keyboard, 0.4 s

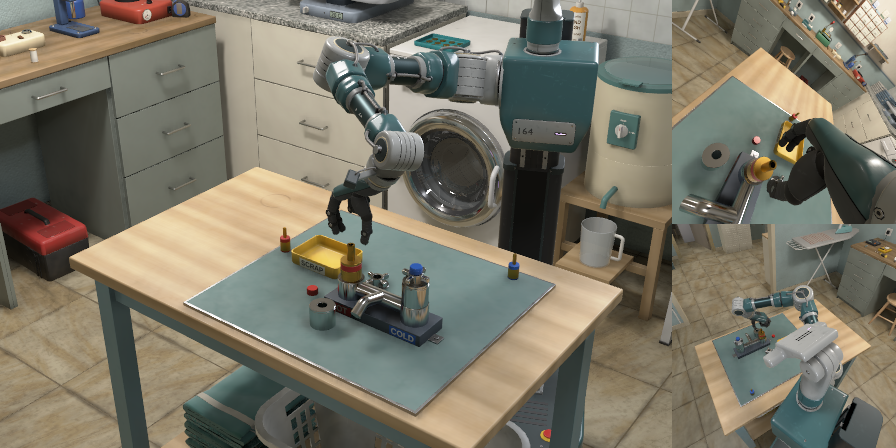R 18 828 1531, 1 100 0, -71 1 70, 52, tips 15 13 124, 23 80 125, 6 80 125, -10 40 66, -22 40 59. Base. Camera 1001, -1 47 88, 100 1 0

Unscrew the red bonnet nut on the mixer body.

> f51 x5 thumb 0 7 -1 index 0 -3 0 middle 0 -3 -1
